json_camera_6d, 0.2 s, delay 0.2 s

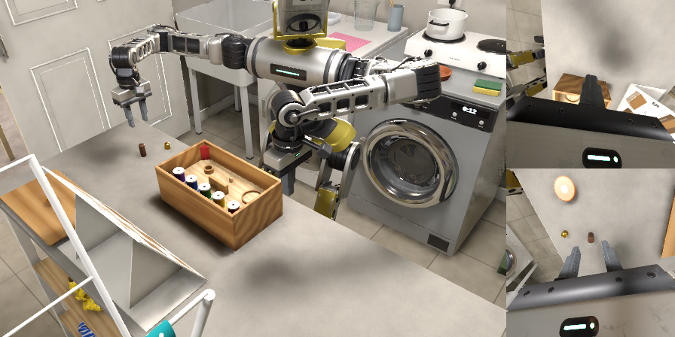R -364 -153 1412, 5 80 59, -69 45 -56, 39. L 80 47 1023, 4 80 59, -69 45 -56, 0. Base. Camera 852, -5 -80 -59
{"right": {"position": [-0.364, -0.153, 1.412], "rotation": [0.719, 0.384, -0.580, -0.694, 0.453, -0.560], "gripper": 0.039}, "left": {"position": [0.080, 0.047, 1.023], "rotation": [0.722, 0.385, -0.575, -0.691, 0.452, -0.564], "gripper": 0.000}, "base": [0.000, 0.000, 0.000]}

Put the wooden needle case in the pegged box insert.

{"right": {"position": [-0.377, -0.128, 1.457], "rotation": [0.719, 0.388, -0.577, -0.694, 0.454, -0.559], "gripper": 0.039}, "left": {"position": [0.080, 0.048, 1.022], "rotation": [0.722, 0.384, -0.575, -0.690, 0.453, -0.564], "gripper": 0.000}, "base": [0.000, 0.000, 0.000]}
